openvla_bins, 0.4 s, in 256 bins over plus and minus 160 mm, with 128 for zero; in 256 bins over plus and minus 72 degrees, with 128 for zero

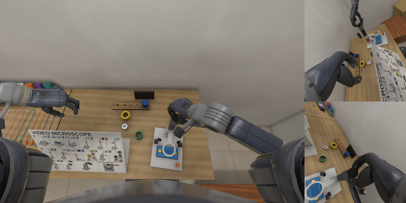R 103 68 596, -1 48 87, -53 -74 41, 30, tips 15 23 124, 24 68 126, 6 69 125, -10 42 58, -22 41 52. L -331 43 530, 0 49 87, -93 32 -18, 34, tips 15 -22 124, 24 -71 126, 6 -71 125, -10 -40 66, -21 -39 60. Base. Head 0 60. Camera 854, 0 -49 -87

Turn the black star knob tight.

128 126 128 129 166 196 41 128 128 128 128 129 128 128 129 127 128 128 129 128 127 129 128 128 128 128 128 128 89 128 128 128 128 128 128 128 128 128 128 128 128 128 128 128 128 128 128 128 128
